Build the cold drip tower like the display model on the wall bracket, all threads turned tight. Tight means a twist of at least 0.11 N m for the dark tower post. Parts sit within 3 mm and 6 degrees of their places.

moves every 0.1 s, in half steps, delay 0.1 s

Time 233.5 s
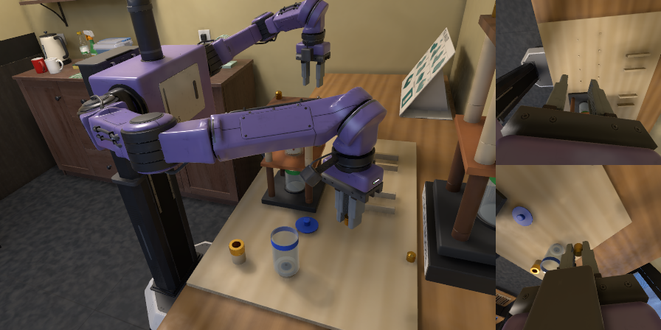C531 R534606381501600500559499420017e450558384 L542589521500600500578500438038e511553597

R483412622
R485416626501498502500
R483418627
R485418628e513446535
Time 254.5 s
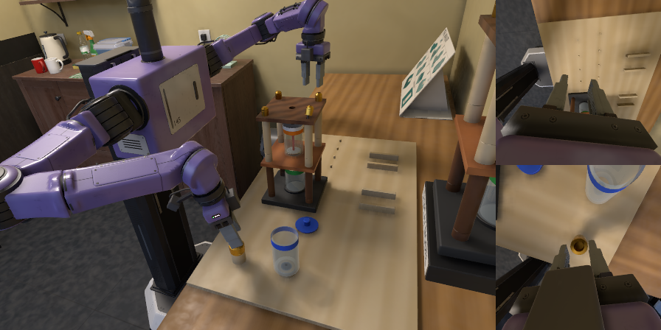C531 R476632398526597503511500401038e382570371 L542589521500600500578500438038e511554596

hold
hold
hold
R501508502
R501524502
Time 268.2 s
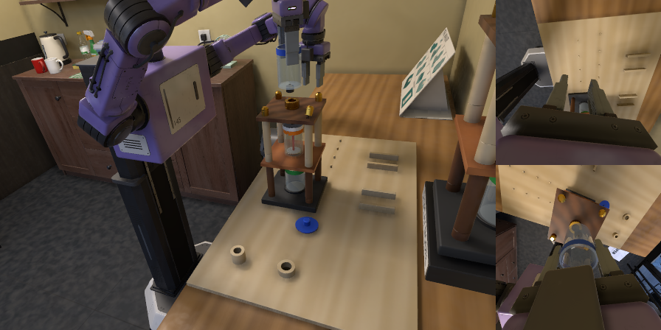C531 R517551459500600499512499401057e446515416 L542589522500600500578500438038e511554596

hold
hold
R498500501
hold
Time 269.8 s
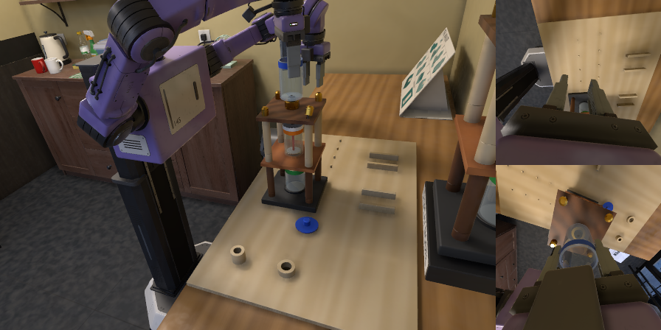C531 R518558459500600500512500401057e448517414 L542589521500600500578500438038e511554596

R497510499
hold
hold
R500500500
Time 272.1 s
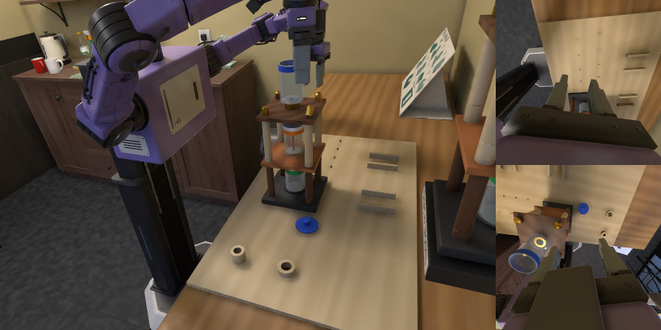C531 R520553426500600500490500401072e442520403 L542589521500600500578500438038e511554596

R500638474e493552445
R500642488e499554453
R500642496e506554461
R500642500e510556467
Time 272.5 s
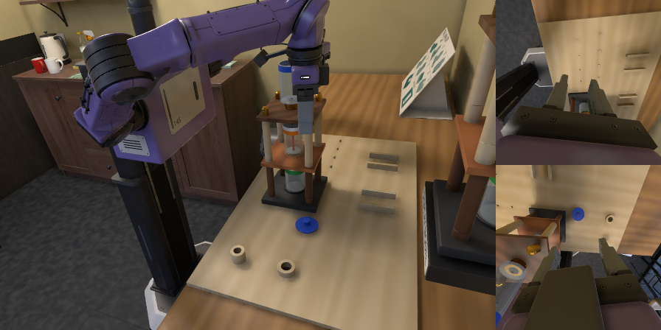C531 R520578420499600500486500401072e441529392 L542589521500600500578500438038e511554596

R500642500e513556473
R498642501e515558476
R497642499e516558480
R498642501e519560485
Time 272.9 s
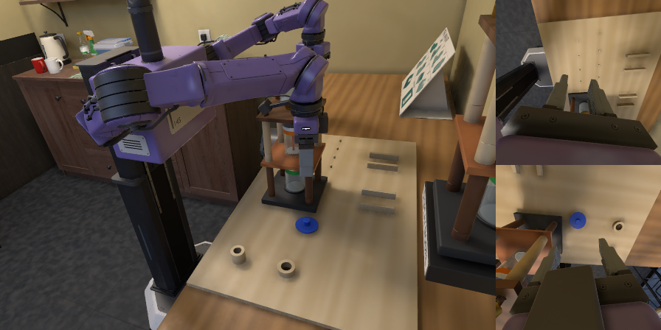C531 R520604420499600500486500401072e444540387 L542589521500600500578500438038e511554596

R500642500e522562490
R500626500e520556494
R500600500e518546498
R500564500e508530497
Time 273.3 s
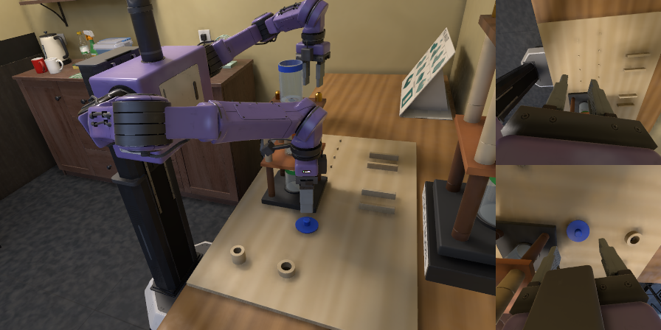C531 R520630420499600500486500401072e448550385 L542589521500600500578500438038e511554596

R498532501
hold
hold
hold
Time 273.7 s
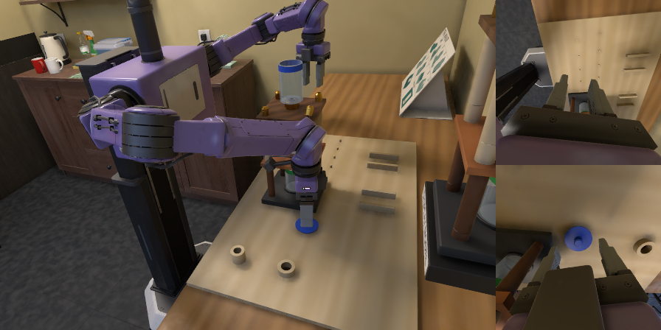C531 R520638420499600500486500401072e449554385 L542589521500600500578500438038e511554596

hold
R502514499500502500466
R502528499499504498500
R502540499
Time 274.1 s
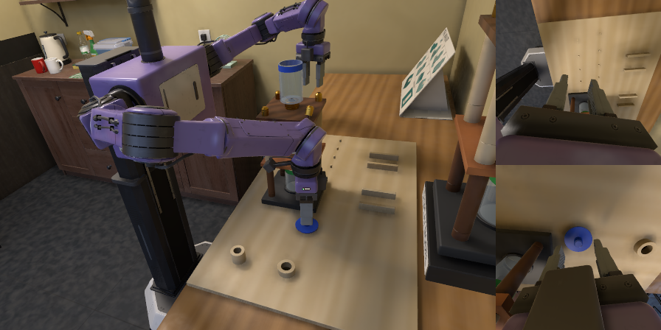C531 R520640420500600500486500401041e449555385 L542589521500600500578500438038e511554596

R502538499
R502526499
hold
hold
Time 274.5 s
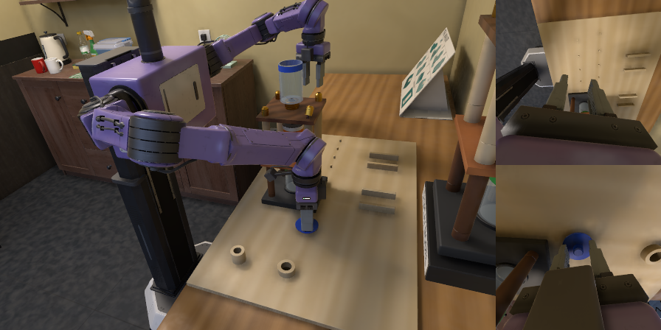C531 R520646420500600500485500401038e451557386 L542589521500600500578500438038e511554596

hold
R498498501500500500462
hold
hold
hold
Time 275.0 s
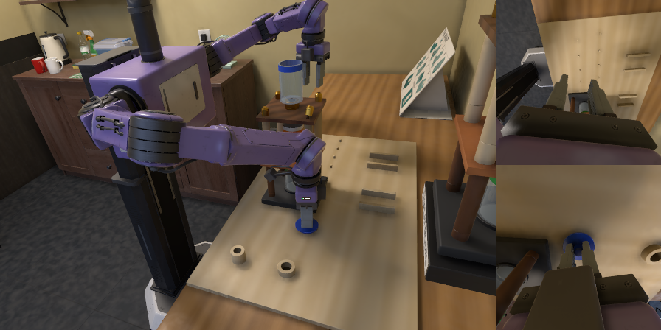C531 R520646420500600500485500401017e451557386 L542589521500600500578500438038e511554596

R500496500
R500476500
R499448498e487480494
R497412492e475464490
R492384484e467452490
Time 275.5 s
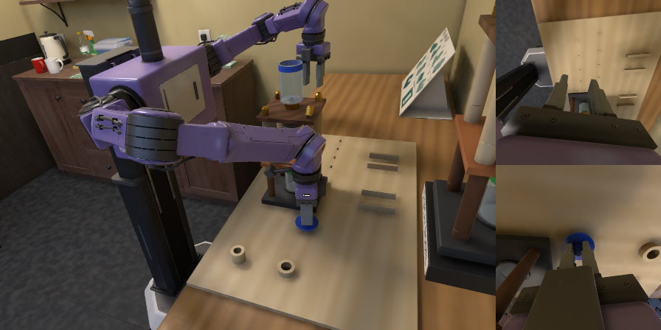C531 R520642420500600500485500401017e450555385 L542589521500600500578500438038e511554596

R489368479e461444491
R489362476e461444494
R489362476
R488362474
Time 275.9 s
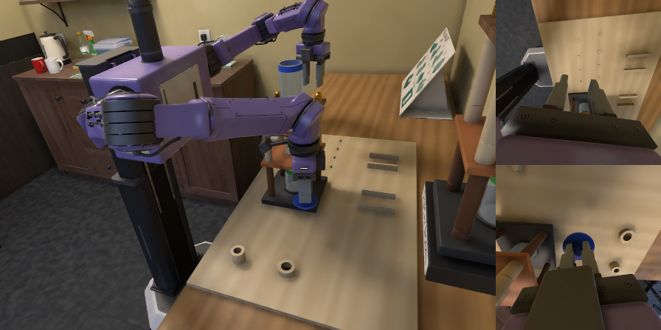C531 R519620417501600500485500401017e443546383 L542589521500600500578500438038e511554596

R488362474e469448508
R488362474e471452511
R488362474e475454513
R488362474e480452520
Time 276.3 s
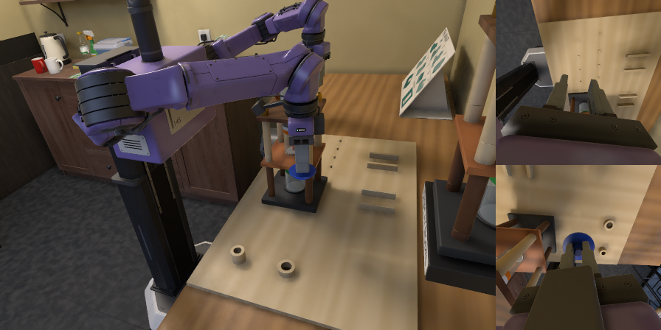C531 R517595412501600500484500401017e437537384 L542589521500600500578500438038e511554596

R488362477e486450526
R489362483e490450533
R492364505
R495370529
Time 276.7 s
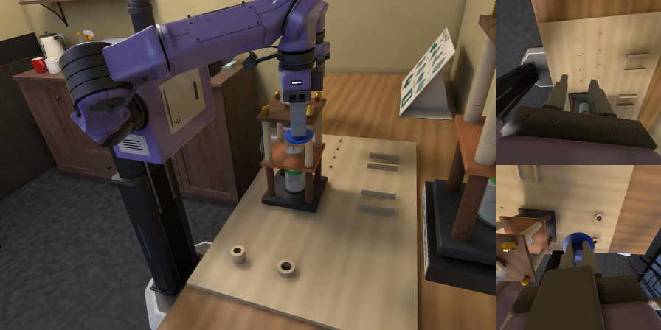C531 R515570408500600500484500401017e434528388 L542589521500600500578500438038e511554596

R500388564500498500500
R505408594e522454569
R509434618e529462572
R512452630e531468575
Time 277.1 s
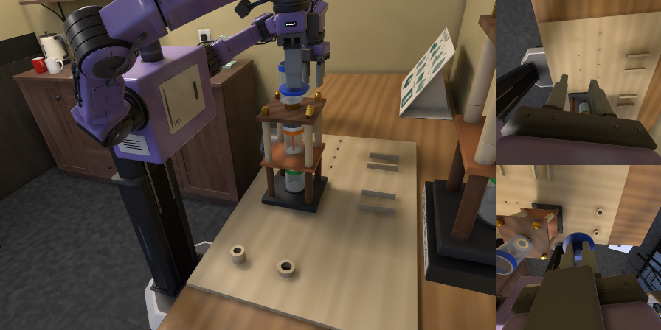C531 R514548417500600500485500401017e436518400 L542589521500600500578500438038e511554596

R514464633e532472579
R512470635e531476582
R513486632e531484578
R511504621e529492567
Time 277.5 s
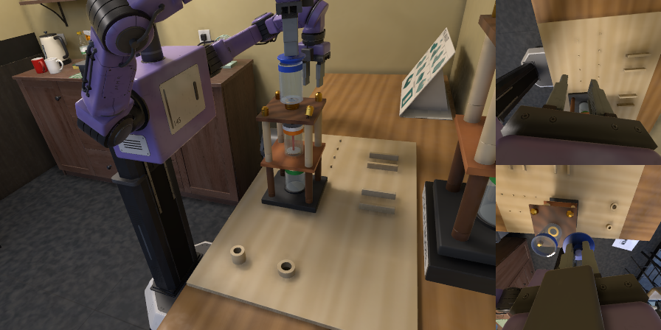C531 R516541441500600500485500401017e441512414 L542589521500600500578500438038e511554596

R507528586e520500535
R503542546
R500536512
R499520498
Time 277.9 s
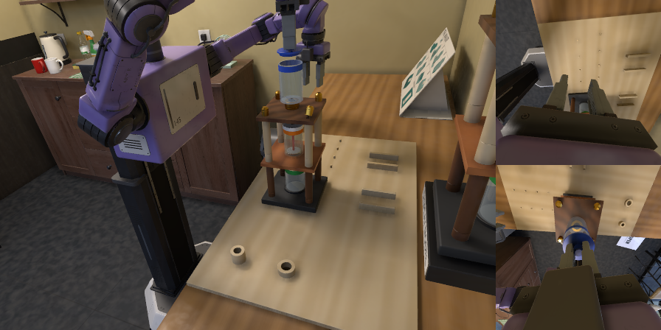C531 R518544459500600499485499401017e445512422 L542589522500600500578500438038e511554596

hold
hold
hold
hold
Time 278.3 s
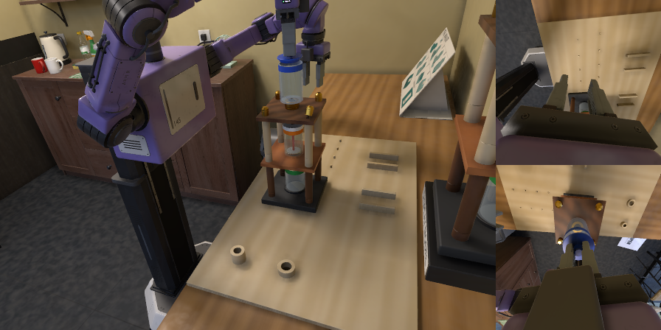C531 R518547459500600500485500401017e445512421 L542589521500600500578500438038e511554596

R500500500
R501502502
hold
R501504502
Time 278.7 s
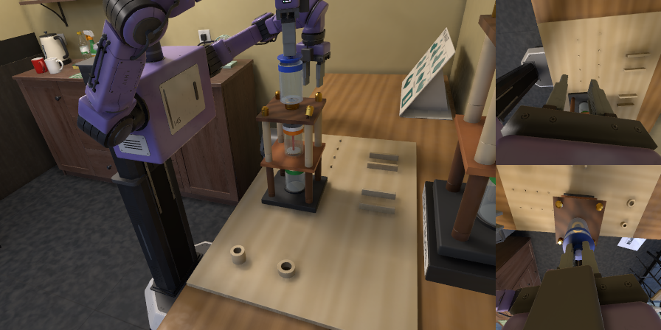C531 R518547459500600500485500401017e445512421 L542589521500600500578500438038e511554596

R500506500
R499508498
R499508498
R500510500
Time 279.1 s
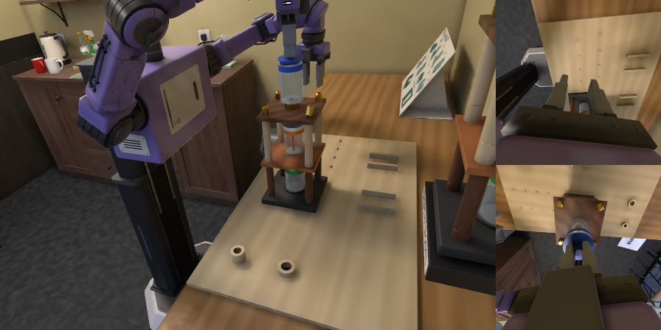C531 R518548459500600500485500401017e445512421 L542589521500600500578500438038e511554596

R500510500
R500510500
hold
hold
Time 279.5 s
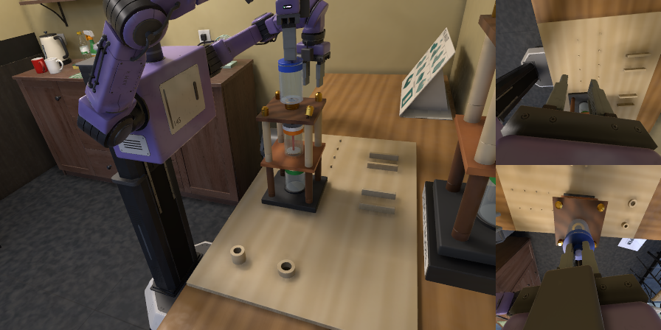C531 R518549459500600500485500401017e445512420 L542589521500600500578500438038e511554596

hold
R498500501500498500533
hold
hold
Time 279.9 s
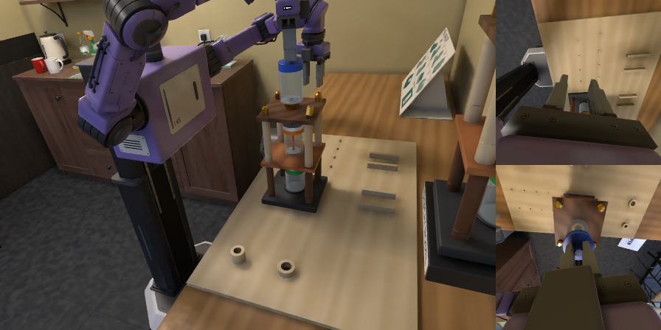C531 R518550459500600500486500401031e445512420 L542589521500600500578500438038e511554596

R500500500
R500496500
R500478500
R495458496
R473448477
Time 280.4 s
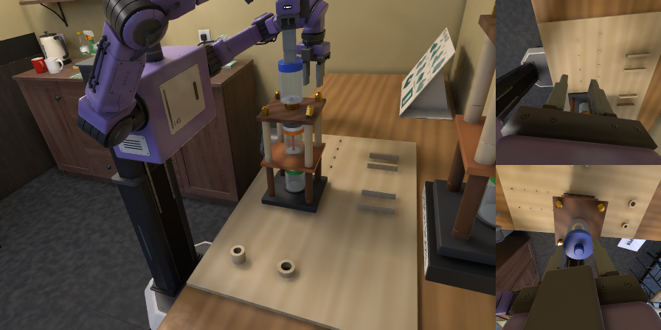C531 R518549459500600500486500401050e445512421 L542589521500600500578500438038e511554596

R447452451e453484464
R422468426e430486431
R409484413e416494416
R403496408e406500415
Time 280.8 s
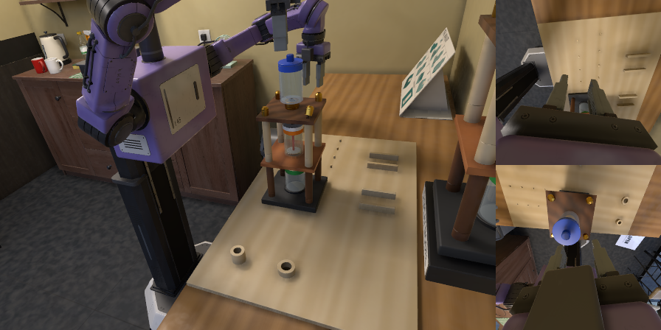C531 R511540452501600500486500401050e438510416 L542589522500600500578500438038e511554596

R405500414e407508424
R422500429e422512441
R442500449e444510460
R467500471e470506479
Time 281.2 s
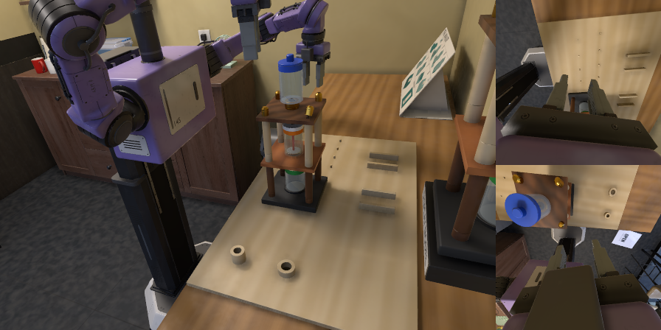C531 R494540436501600500486500401050e422511401 L542589521500600500578500438038e511554596

hold
hold
hold
hold
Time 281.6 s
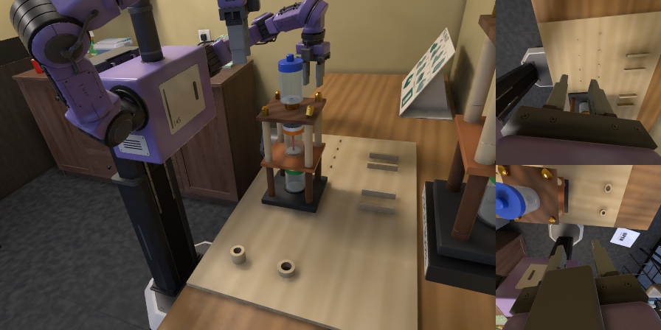C531 R490540432501600500486500401050e418511398 L542589521500600500578500438038e511554596

R511508502504478502494
R525518506507450503500
R544532510510414505500e566540477
R558542513515390505500e585554474
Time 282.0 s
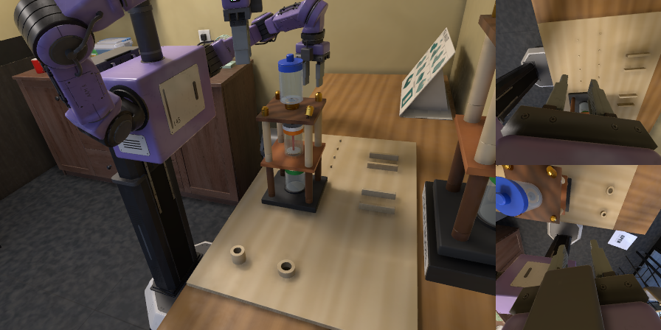C531 R492541433499600502499502400044e420513398 L542589521500600500578500438038e511554596

R566548515521376503500e596566477
R566550515523372499500e595572485
R566550515526372496500e593576493
R565548516528372492500e587576502
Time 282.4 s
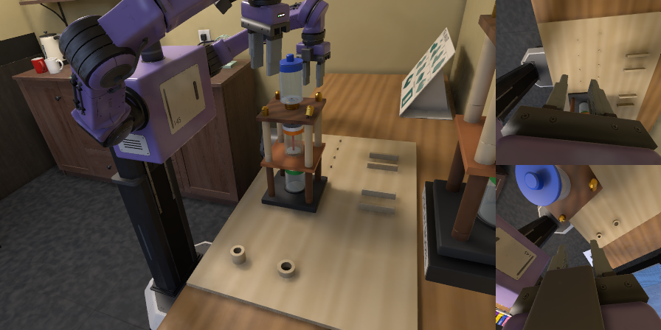C531 R503549436492599510565513425044e437523394 L542589521500600500578500438038e511554596

R565548516531372490500e577564513
R565548516532374487500e566548525
R566548515534374483500e559540533
R562548515535382480500e556538536
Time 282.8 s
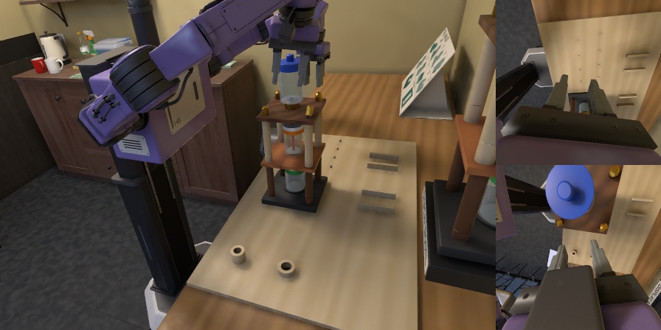C531 R515558439485597520599516498044e451535396 L542589521500600500578500438038e511554596

R548552512527410483500e541538524
R529554508519444488500e525538506
R514540503507474493500
hold
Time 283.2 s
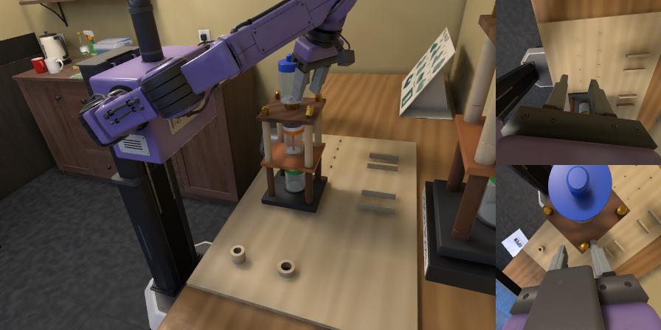C531 R524567441479594527583502556044e460542401 L542589521500600500578500438038e511554596

R500502500501498497500
R498498501
hold
R500502500
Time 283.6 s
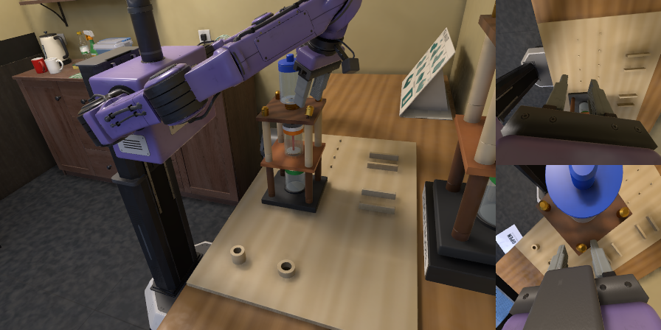C531 R525570441480594527580500560044e460544401 L542589521500600500578500438038e511554596

R499514498
R500528500
R500536500501498502500
R500534500
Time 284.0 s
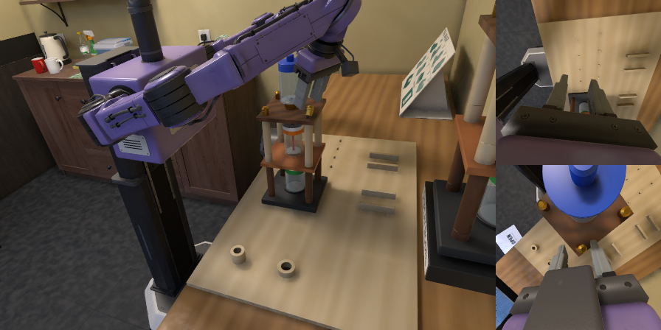C531 R524572441480594527580500560044e460545400 L542589521500600500578500438038e511554596

R500522500
hold
hold
hold
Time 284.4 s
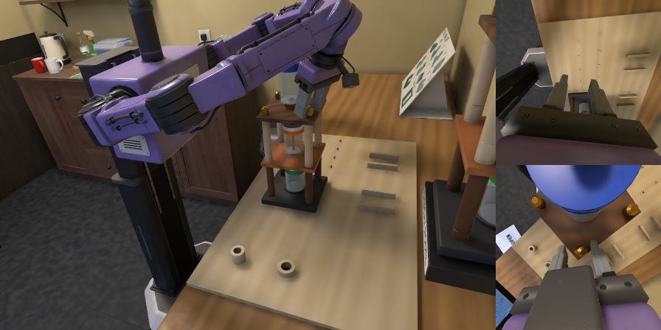C531 R525577441479594528580500561044e460548399 L542589521500600500578500438038e511554596

hold
R499498498499500498497
hold
hold
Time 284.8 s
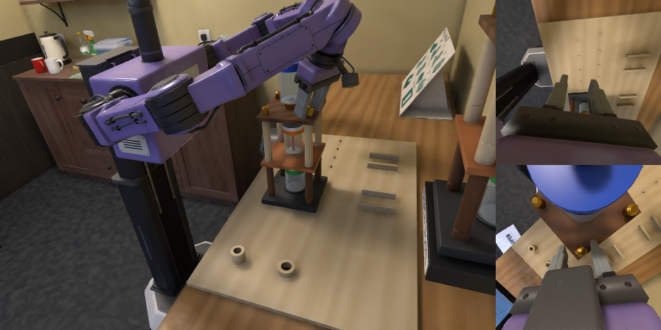C531 R524577441479594527580500560041e460548398 L542589521500600500578500438038e511554596

R500500500500500500497
hold
R500500500500500500497
R500500500
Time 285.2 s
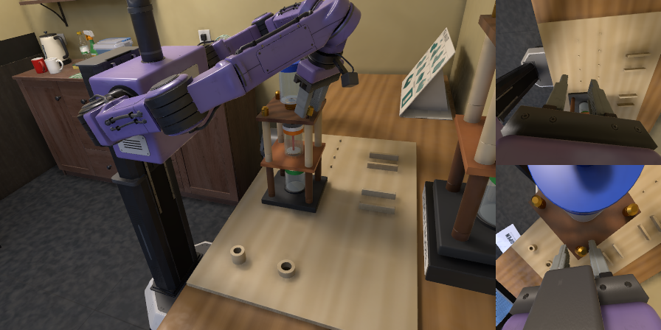C531 R524577441479594527580500560035e460548398 L542589521500600500578500438038e511554596

R500500500500500500497
hold
R500500500500500500497
hold
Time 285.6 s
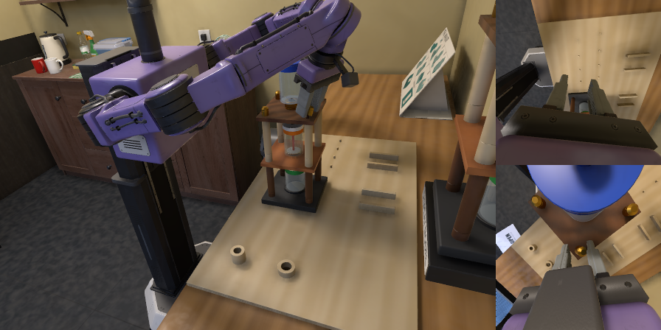C531 R525577441479594527580500560029e460548398 L542589521500600500578500438038e511554596

R500500500500500500497
hold
R498500501500500500497
hold
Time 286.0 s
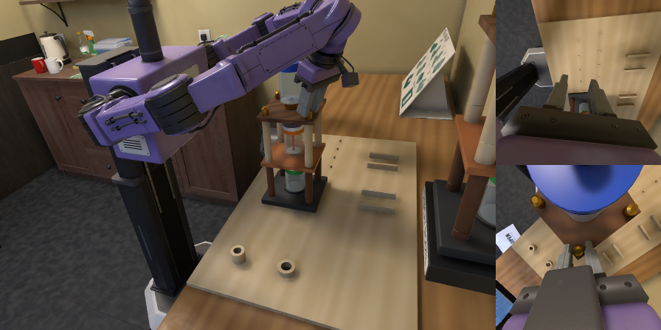C531 R525577441479594527580500560023e460548398 L542589521500600500578500438038e511554596

R500500500500500500497
hold
R500500500500500500497
hold
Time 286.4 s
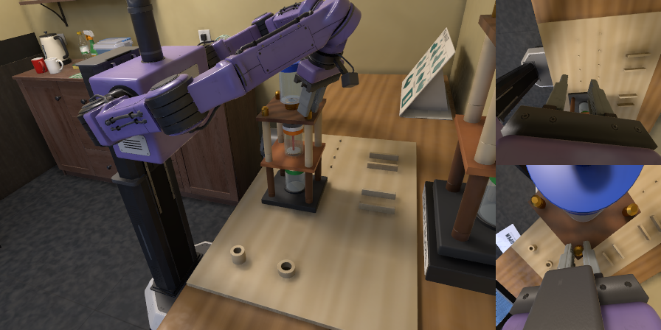C531 R525577441479594527580500560018e460548398 L542589521500600500578500438038e511554596

R500498500500500500497
hold
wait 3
R498500501500500500523
hold
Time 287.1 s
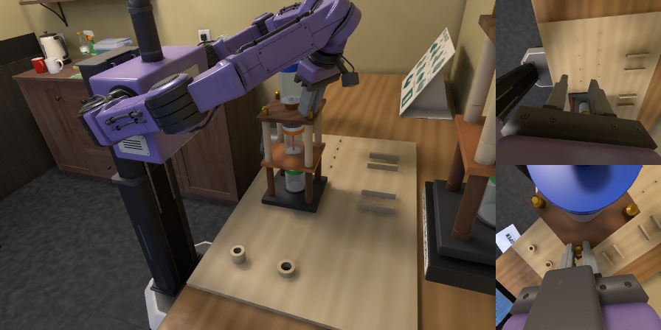C531 R525576441479594527580500560017e460548399 L542589521500600500578500438038e511554596

hold
R499500498
R499488498
R499468498
R505450485
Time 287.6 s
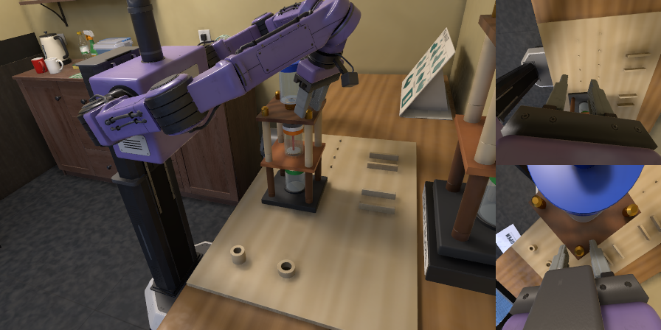C531 R524576441479594527580500561040e460547398 L542589521500600500578500438038e511554596

R512446459
R521456425e500460526
R527478397e501464528
R528494395e509476532
